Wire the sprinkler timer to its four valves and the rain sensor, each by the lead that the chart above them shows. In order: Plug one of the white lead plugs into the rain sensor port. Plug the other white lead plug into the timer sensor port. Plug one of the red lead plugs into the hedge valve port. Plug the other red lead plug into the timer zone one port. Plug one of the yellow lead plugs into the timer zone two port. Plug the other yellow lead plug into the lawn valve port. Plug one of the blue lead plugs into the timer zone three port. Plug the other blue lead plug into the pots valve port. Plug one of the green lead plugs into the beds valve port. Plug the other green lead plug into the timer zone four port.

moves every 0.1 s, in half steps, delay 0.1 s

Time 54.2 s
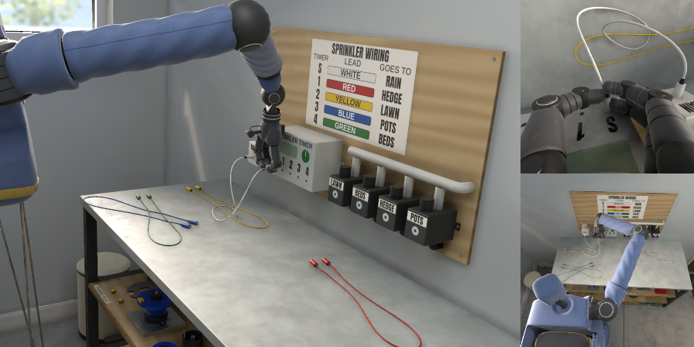C516 R515633721499598522460479589000t500486659i515502660m485514661e491512602

hold
hold
hold
Rt500512492i500494495m500488493
Rt500501498i500508499m500498497
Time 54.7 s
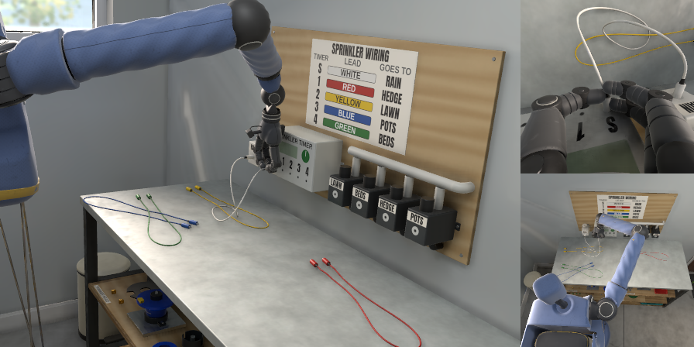C516 R515633721499598522460479589000t500486659i515502660m485514661e491512602

Rt500493501i500517501m500506499
Rt500492501i500515500m500506499
Rt500492501i500512501m500506500
Rt500496500i500505500m500503500
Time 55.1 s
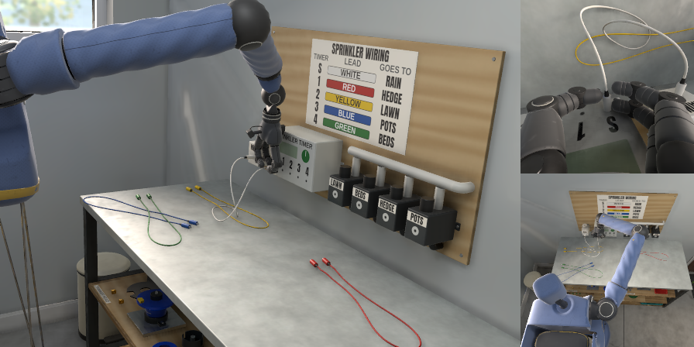C516 R516633721499598522460479589018t500478659i515519660m485520660e491512602

Rt500499499m500501500
Rt500501500
Rt500501500
Rm500499500
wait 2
R489474497t500498500i500502500m500502500
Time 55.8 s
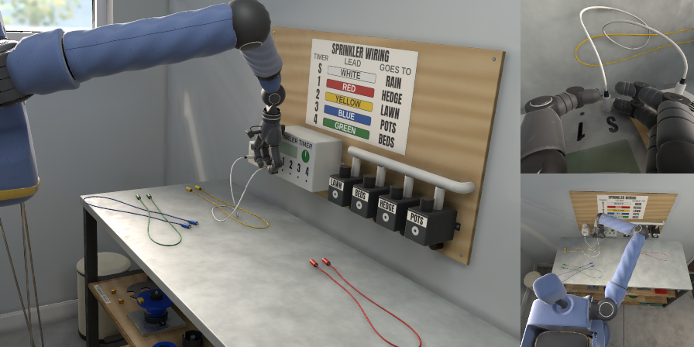C516 R515633721499598522460479589020t500478659i515521660m485520660e491512602

R479454490
R462454479
R444468466
R433478449498496501500e500482448
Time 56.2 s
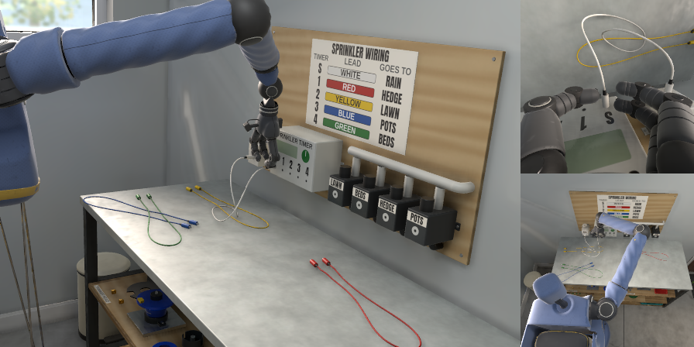C516 R510626718499597522460479589024t500476659i515522660m485522660e490507595

R434486433497490499500e500482439
R465490415495476498500e499486433
R501492402495462498500e497488429
R535494401493452499500e494484436
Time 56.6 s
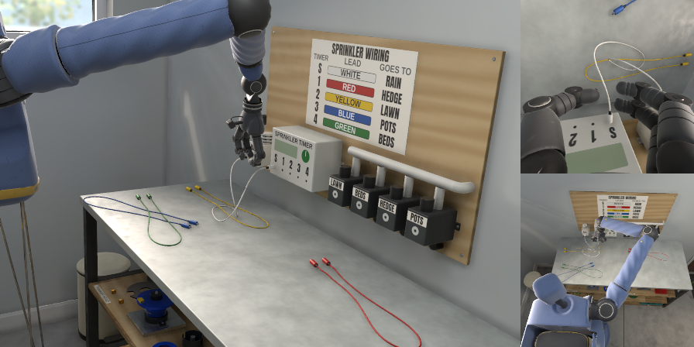C516 R500623702498598520449482584024t500476659i515522660m485522660e490502579

R550494405492448497500e492482450
R558494407493444495500e492486454
R556492408492442493500e498506449
R556492408494442492500e500514448
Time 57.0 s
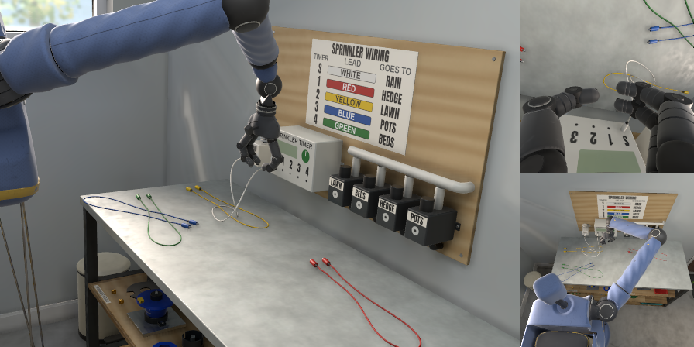C516 R511622681494599515419487558024t500476659i515522660m485522660e488500567

R556494408494442492500e502524447
R556494408495442491500
R554500409495444491500
R553506419497450490500e499524454
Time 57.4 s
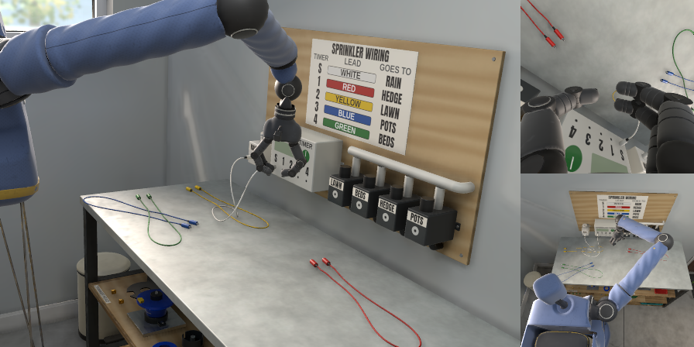C516 R524622661495599511402493518024t500476659i515522660m485522660e487502554

R548518428497456490500e502538456
R545534439498462492500e502532470
R541544449499466494500e505536479
R537552458500476496500e510554479
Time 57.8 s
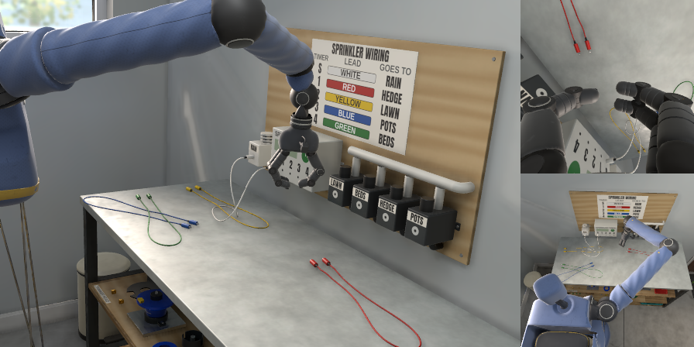C516 R535628646497600509401498486024t500476659i515522660m485522660e487509546

R535558464500486496500
R534560466
R535562468499498498500
R534562469e511554499
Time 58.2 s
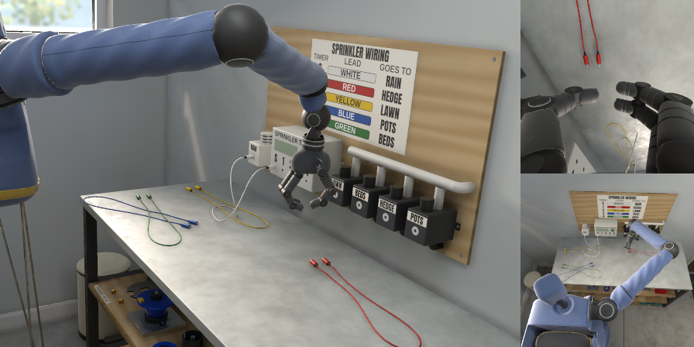C516 R543641638498600508403500476024t500476659i515522660m485522660e489518544

R532558470e510562493
R525546474e506546495
R516530483
R505512493
